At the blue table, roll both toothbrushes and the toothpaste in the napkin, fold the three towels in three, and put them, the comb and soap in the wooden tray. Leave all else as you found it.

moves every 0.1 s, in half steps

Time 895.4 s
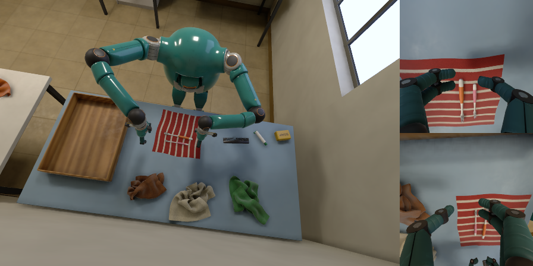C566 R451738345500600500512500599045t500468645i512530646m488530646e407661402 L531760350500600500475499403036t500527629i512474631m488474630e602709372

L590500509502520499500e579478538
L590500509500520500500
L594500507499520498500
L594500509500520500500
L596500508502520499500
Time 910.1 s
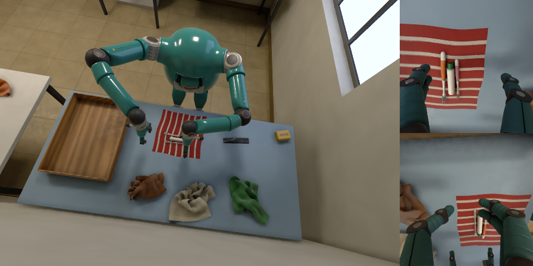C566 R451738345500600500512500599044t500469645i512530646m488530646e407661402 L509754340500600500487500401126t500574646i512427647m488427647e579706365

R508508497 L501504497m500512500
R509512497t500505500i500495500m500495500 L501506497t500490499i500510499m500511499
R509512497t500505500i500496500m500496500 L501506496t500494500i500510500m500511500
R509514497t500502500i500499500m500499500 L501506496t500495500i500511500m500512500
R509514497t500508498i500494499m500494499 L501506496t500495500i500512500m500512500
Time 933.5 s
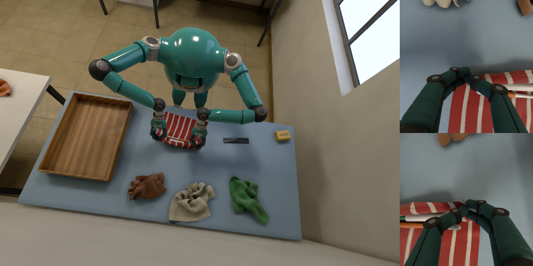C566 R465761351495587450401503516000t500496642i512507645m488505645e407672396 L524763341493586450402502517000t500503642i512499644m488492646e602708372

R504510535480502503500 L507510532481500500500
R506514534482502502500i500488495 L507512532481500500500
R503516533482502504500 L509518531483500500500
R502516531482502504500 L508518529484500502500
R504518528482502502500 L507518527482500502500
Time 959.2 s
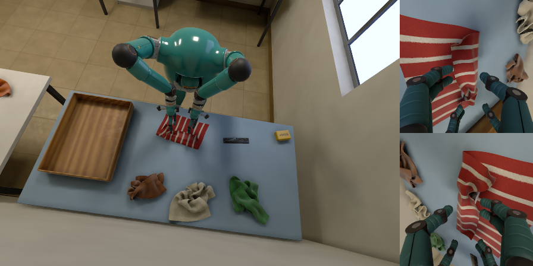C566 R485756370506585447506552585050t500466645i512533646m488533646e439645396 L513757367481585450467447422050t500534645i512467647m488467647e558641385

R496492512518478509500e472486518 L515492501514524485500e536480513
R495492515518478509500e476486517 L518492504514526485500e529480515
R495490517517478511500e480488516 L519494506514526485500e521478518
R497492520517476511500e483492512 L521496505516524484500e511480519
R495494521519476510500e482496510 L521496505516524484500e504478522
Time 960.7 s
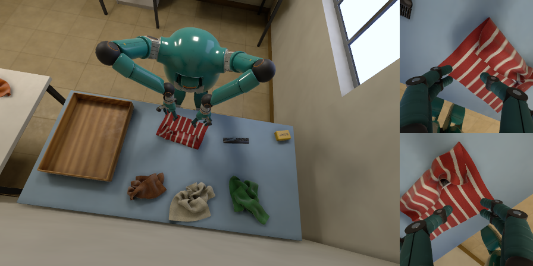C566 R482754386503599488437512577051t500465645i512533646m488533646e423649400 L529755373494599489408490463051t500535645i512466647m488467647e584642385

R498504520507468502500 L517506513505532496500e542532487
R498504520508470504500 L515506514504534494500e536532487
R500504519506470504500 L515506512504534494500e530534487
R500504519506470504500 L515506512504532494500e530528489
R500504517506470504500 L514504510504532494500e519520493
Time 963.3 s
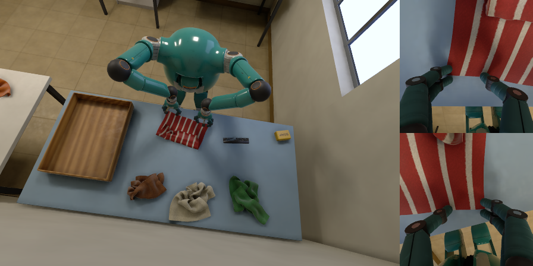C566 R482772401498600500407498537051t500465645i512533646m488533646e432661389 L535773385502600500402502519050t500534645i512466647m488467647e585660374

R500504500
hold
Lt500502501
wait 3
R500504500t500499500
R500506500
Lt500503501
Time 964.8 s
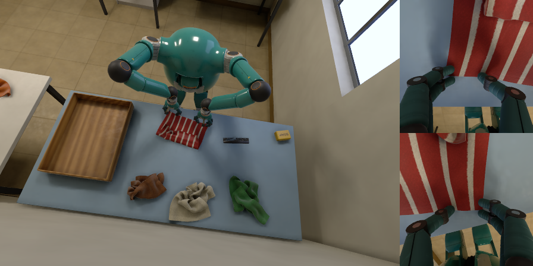C566 R483772400499600500407499536039t500471644i512527645m488527645e432661388 L534773385501600500402501519038t500528644i512473645m488474646e585661374

R502504499t500521495i500484497m500484497 L496506501t500479494i500516497m500517496
R500504500t500520494i500487497m500487497 L498504501t500480494i500513497m500513497
R498502501t500517495i500492499m500492499 Lt500503502i500493503m500492503
R496502501t500513497i500497501m500497501 L504502499t500504502i500493503m500493504
R504500499t500487505i500511504m500511504 L496500499t500510504i500492503m500490503
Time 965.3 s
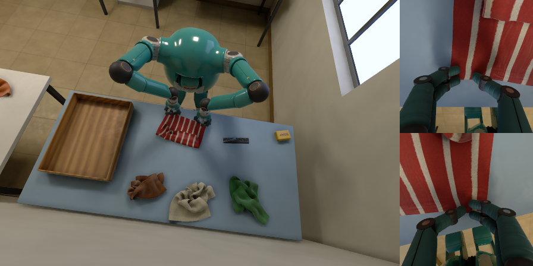C566 R484773400498600500407498536005t500491639i512512643m488512643e433662388 L533773385502600500402502519020t500519643i512481645m488481645e583661373

R506502498t500486506i500510504m500510504 Lt500506503i500496502m500495502
R504502499 L496504501i500497502m500495502
R504502499m500502501 L494504502t500502502i500500501m500500501
R505504496t500501501i500498500m500497500 Lt500496499i500504499m500505499
R505504496t500508498i500493498m500491497 L496506501t500487496i500511497m500511497
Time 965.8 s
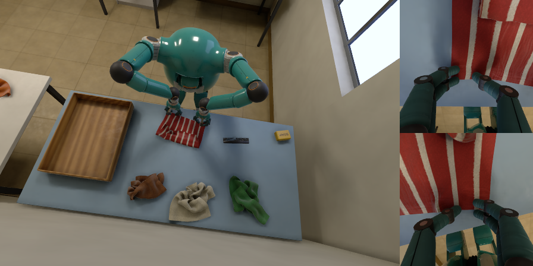C566 R485772400498600500407498537020t500483644i512519646m488519646e434662388 L532773385502600500402502519020t500518644i512481646m488481646e582661373

R506504498t500514495i500487496m500486495 L494506502t500481492i500516495m500516495
R504504499t500516493i500486495m500485495 L494504502t500484493i500514496m500514496
R503502497t500512495i500489497m500489497 L494500502t500489496i500510497m500510497
R506500498t500508497i500492498m500492498 Lt500494499
R506500498t500506499 L496500501i500506499
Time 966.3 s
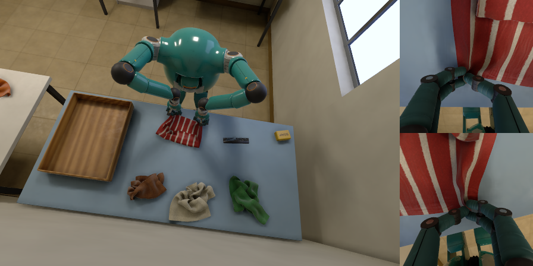C566 R487773399498600500407498536000t500496639i512508643m488504642e435662387 L531774386502600500402502519000t500504640i512492643m488492643e581661372

R506500498t500507498i500492498m500495499 L494500502t500493498i500508498m500508498
R506500498t500508497i500491497m500494498 L492500501t500491496i500510497m500509497
R506500498t500508496i500490496m500493498 L492502501t500490495i500510496m500510496
Rt500509496i500489496 L496502501t500489495i500511496m500511496
R502502499m500493498
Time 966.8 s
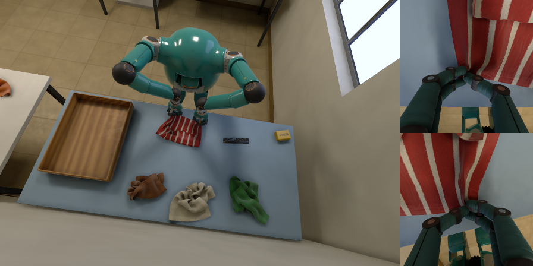C566 R488773399498600500407498537000t500497641i512508644m488503643e436662387 L529773386502600500402502519000t500504641i512493644m488493644e579662372

Rt500510496m500493497
Rt500510495i500488496 Lt500488494i500512495m500511495
Rm500492497
R500502500t500511494i500487495 Lm500512495
hold
Rm500492496
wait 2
R497492497500496500500 L501494497501506502500
R494480494499492498500 L502486495501512502500e507486508
R493472492501490496500t500512494m500492496 L500478494501514502500i500512495
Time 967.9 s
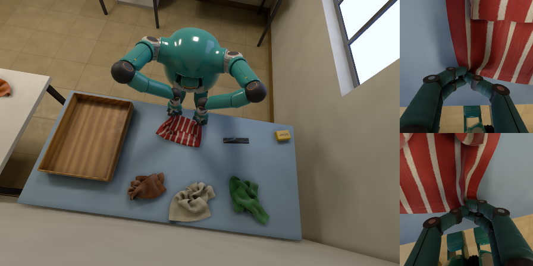C566 R487770398498600500406498534000t500497641i512507645m488502644e435661388 L529772385501600500403501524000t500504642i512493645m488494645e580660373

R490470491501492497500 L499474492501514502500
R491468486 L499470485
R491462480i500486494m500491496e476472523 L497464480501504502500t500487493
R489460474e473474525 L494460472i500512494
R488460472e470480523 L491458467
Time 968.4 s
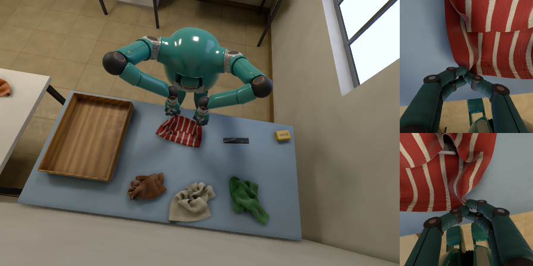C566 R485761393499600500405499530000t500497642i512507645m488502644e427654394 L529763380499600500405499530000t500504642i512493645m488494645e586655377

R487462469500502500500t500513493e474484522 L489462463499502498500
R488468466 L490468461
R489474463502500499500 L490474461502500499500
R489478462506500498500 L490476459506500498500
R487480458508500497500 L487480458508500497500e492502496
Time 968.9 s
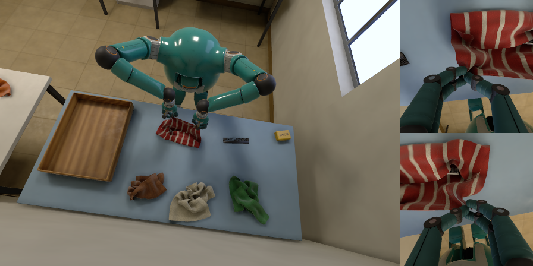C566 R481752384500600502405500531000t500497642i512507645m488502644e420653398 L526754370501600502405500531000t500504642i512493645m488494645e588654378

R487480456506500498500 L487482456506500498500
R487484456506500498500 L487482456506500498500
R488486453506500498500 L486484454506500498500
R487490452506500498500 L483490453506500498500
R487496452506500498500e501512491 L483496453506500498500
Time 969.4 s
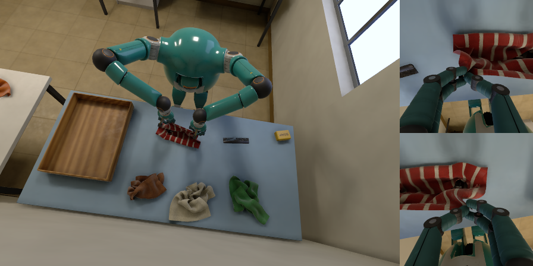C566 R478748371502600508405500531000t500497642i512507645m488502644e417657397 L523750357503600509405500531000t500504642i512493645m488494645e584657375

R485504450506500498500e504516488 L485502450506500498500
R484510448506500498500e505524483 L484510448506500498500
R483518447506500498500e508528480 L481518445504500499500
R483522445504500499500 L481520445504500499500
R484524455504500499500 L484524455506500498500
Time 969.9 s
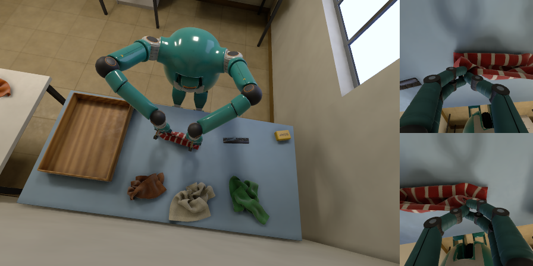C566 R473751357504599514405499531000t500497642i512507645m488502644e419664393 L518753343504599514405500531000t500504642i512493645m488494645e575665370

R489516463504500499500 L487518464504500499500
R495508480502500499500 L493508479
R498504494 L498502494500500500500
R500500500
hold
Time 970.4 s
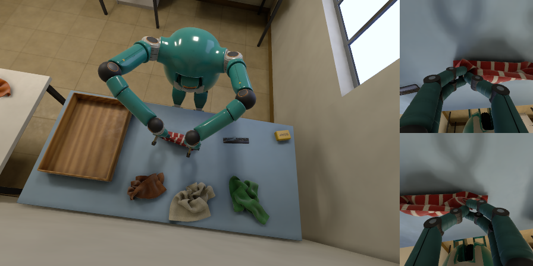C566 R472753352505599516405500531000t500497642i512507645m488502644e420667391 L517755338505598517405500531000t500504642i512493645m488494645e571670368

hold
hold
hold
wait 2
R500500500502500499500
hold
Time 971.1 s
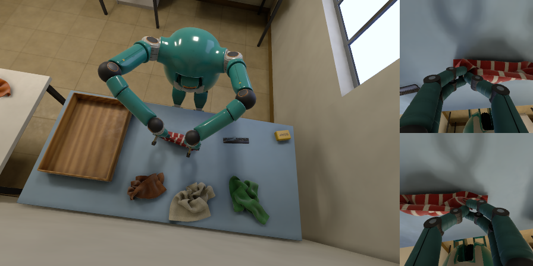C566 R472753352505599516405500531000t500497642i512507645m488502644e420667391 L517755338505599516405500531000t500504642i512493645m488494645e571670368

hold
R493514481502500499500 L493514481502500499500
R487528464504500499500 L489528462504500499500
R485536459504500499500 L487536456506500498500
R486534460504500499500 L486534460
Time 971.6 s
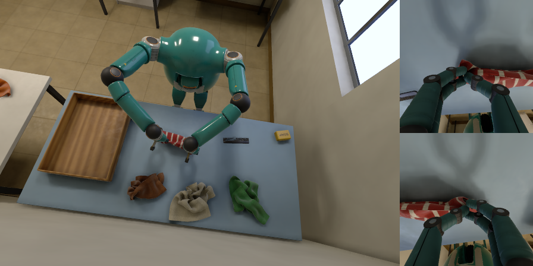C566 R470758346506598519405500531000t500497642i512507645m488502644e422673388 L515760332506598519405500531000t500504642i512493645m488494645e565677366

R490532472 L490532472
R493530481 L493528481500502500500
R497528484 L495526485
R495526487 L495526485
R496522489 L496522489
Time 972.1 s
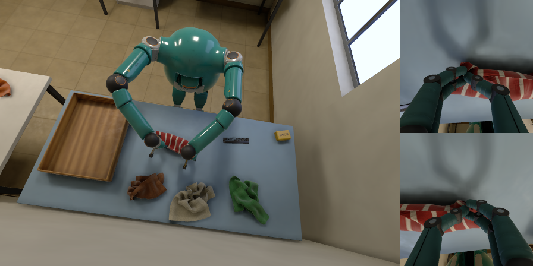C566 R468766340506598520405499531000t500497642i512507645m488502644e425680384 L513768326506598520405500532000t500504642i512493645m488494645e559686365

R497518492 L497518492
R499510496 L498510494
hold
hold
hold
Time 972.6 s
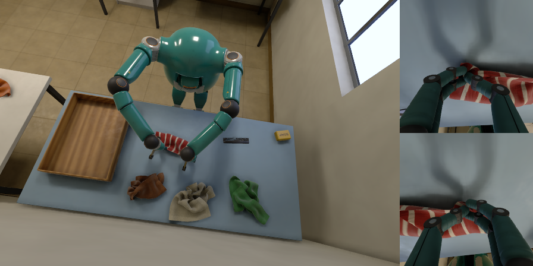C566 R467769339506598520405499531000t500497642i512507645m488502644e425682384 L513771325506598520405500532000t500504642i512493645m488494645e557688365

hold
hold
hold
hold
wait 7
R498500501t500507496i500491496m500496497 L502500499t500492496i500508497m500507497
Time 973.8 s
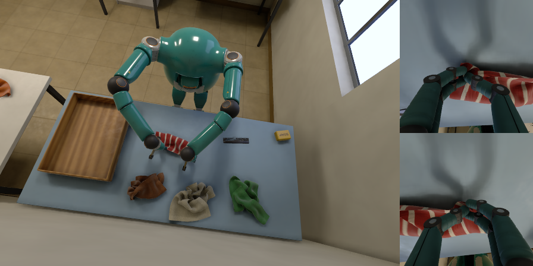C566 R467769339506598520405499531000t500497642i512507645m488502644e425682384 L513771325506598520405500532000t500504642i512493645m488494645e557688365

R496502501498500501500t500489502i500508500m500513502 L504502499498500501500t500510502i500491501m500491501
R496504501t500470504i500525502m500525503 L506504498t500529504i500474502m500474502
R494504500498500501500i500529502m500530503 L506504498t500534504i500472502m500471502
R494504500t500473502i500524501m500526501 L506504498498500501500t500527502i500476501m500476501
R494504502498500501500t500486500 L506504498t500513500
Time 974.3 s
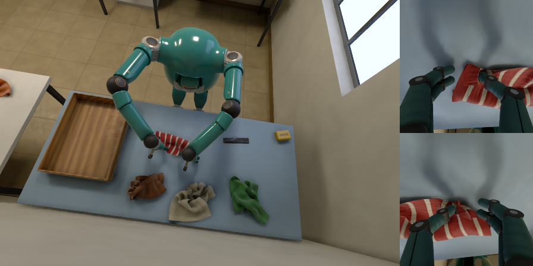C566 R466770339505598519405499531046t500468646i512533647m488530647e424682384 L514772324506598518405500532050t500535646i512468647m488467647e559688365

R494502502 L506502498498500501500
R494502500498500501500 L506502498
R494502500 L505502496498500501500
R494500502498500501500 L505500496e501490502
R494492502496500501500 L507492495496498501500e509484501
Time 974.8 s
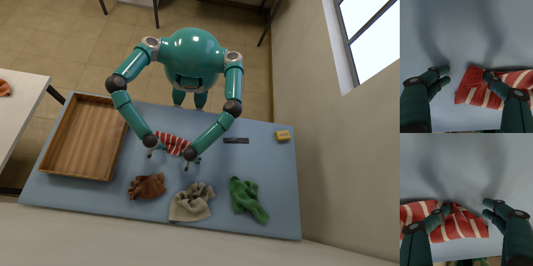C566 R464770339505598517405499531060t500461646i512538647m488538646e423681385 L516772324505598517405500532060t500539646i512462647m488462647e560687365

R494482500494500502500e493476509 L505482496494500502500e513480502
R491472499494500502500e493470511 L505472496494500502500
R491466499494500502500 L506466494494500502500
R493468498494500502500 L506468494494500502500
R495472498494500502500 L503472497494500502500
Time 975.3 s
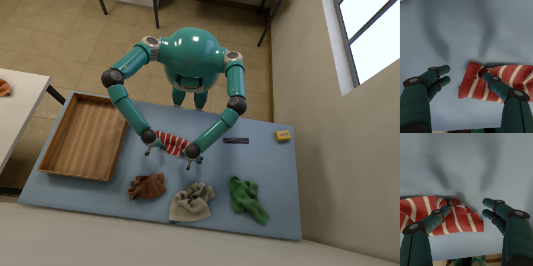C566 R462763339503599511405500531060t500461646i512538647m488538646e420675388 L517765322504599511405500531060t500539646i512462647m488462647e565680365

R498484501 L502484499
L500494500
hold
hold
R505498502500514500500t500496500i500504500m500504500 L498498505500486500500t500504500i500496500m500496500
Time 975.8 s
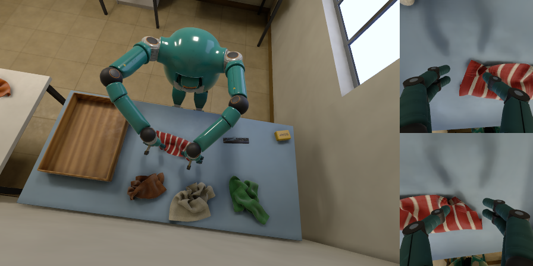C566 R462761339503599510405499531060t500461646i512538647m488538646e420673388 L518763322503599510405500531060t500539646i512462647m488462647e566679366

R508496506500530500500t500490500i500510500m500510500 L497496510500470500500t500510500i500490500m500490500
R509494507500534500500 L496494514500466500500
R512494509500534500500 L497494516500466500500
R512494511500534500500 L495494515500466500500
R512492511500534500500 L495494517500466500500
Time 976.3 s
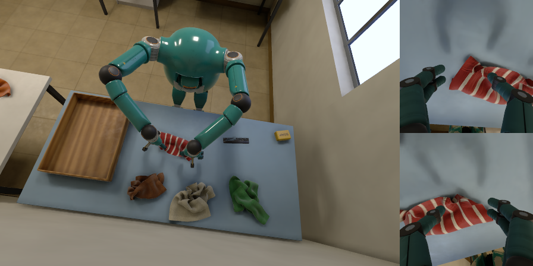C566 R465759341506599509419500558079t500451646i512547647m488547647e419671389 L516761325500599510400500501079t500549646i512453647m488453647e568675366

R514492510500534500500 L494492519500466500500
R517492511500534500500 L494490519502466499500
R515492512500534500500 L494492519502466499500e503478508
R515492512500534500500 L494492519500466500500e500476506
R517490513500534500500e512476504 L495492521500466500500e506476506
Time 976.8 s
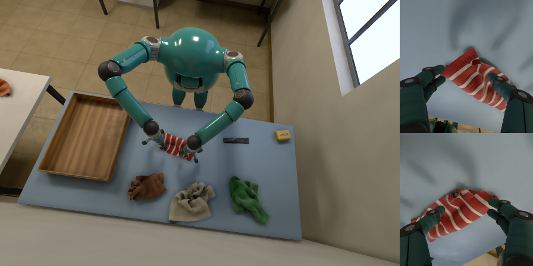C566 R469757344508599506442500582080t500451646i512548647m488548646e420666391 L514759330497599510405500468079t500549646i512452647m488453647e569669368

R515492514501534502500e510482503 L495492521500468500500e505480507
R517490511500532500500e508480506 L494490519501468502500e503478508
R517492511500532500500 L495492521501466502500e505480507
R517492511500534500500 L494492519500466500500e503478509
R515492512500534500500 L494492519500466500500
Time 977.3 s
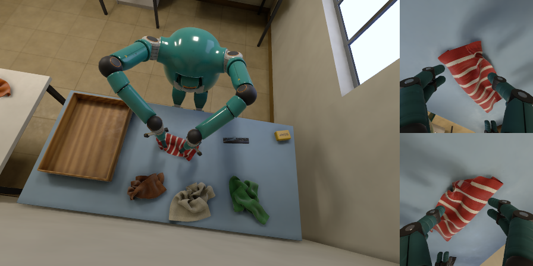C566 R474754347510599503471500596080t500451646i512548647m488548646e423660392 L512756336493599508420499440079t500549646i512452647m488453647e570663371

R513494512502534499500 L494494519502466499500
R514490510500534500500 L493490517500466500500
R514494510500534500500 L495494517500466500500
R514494510500534500500 L495494517500468500500
R512494509500534500500 L496494514502466499500
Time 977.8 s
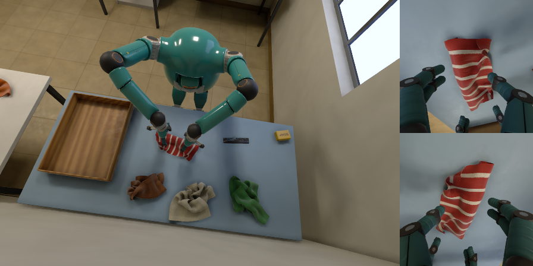C566 R478753350510599500504500600080t500451646i512548647m488548646e426655394 L511755341491599505444500417079t500549646i512452647m488453647e570658373

R509494507500532500500 L496494512500466500500
R509496507500532500500e508490504 L496496512500466500500
R506496506500532500500e501496502 L497496510500470500500
R503498503500520500500e498500501 L499498504500482500500e501496502
hold
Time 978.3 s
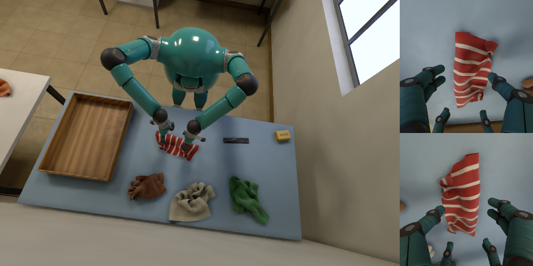C566 R480751352510599497531500595080t500451646i512548647m488548646e427652395 L509753343490599503468499405079t500549646i512452647m488453647e568653375

hold
hold
R486508509501500504500t500505500i500496500m500496500 L510508499499500498500t500495500i500504500m500504500
R470516517504500505500t500506500i500489500m500489500 L523518498500500494500t500489500i500511500m500511500e509510495
R461522522504500505500t500508500i500490500m500495500e468516505 L531522498500500494500t500494500i500504500m500504500e518518490
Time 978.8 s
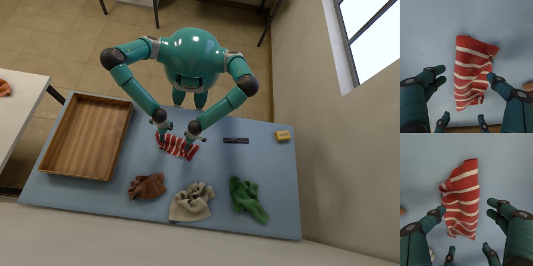C566 R477753354508600498531499595073t500454646i512544647m488544647e426653396 L512756343492600503469500405071t500545646i512456647m488456647e570655375

R458524525505500507500t500503500i500495500m500495500e463518504 L533524497500500494500t500500499i500502500m500502500e517514494
R457526524503500508500t500504500i500497500m500496500e472512506 L535526496499500492500t500500499i500501500m500501500e511510496
R459528523502500506500t500501500i500499500m500499500e474516505 L533528497497502492500t500491499i500508499m500508499e512516492
R470526517504500505500t500506499i500494499m500495499e477522500 L525526498498502494500t500497500i500503500m500503500e514520491
R481524511504500505500t500503500i500499500m500498500e490520495 L516524498500500494500t500494500i500505500m500505500e503518490
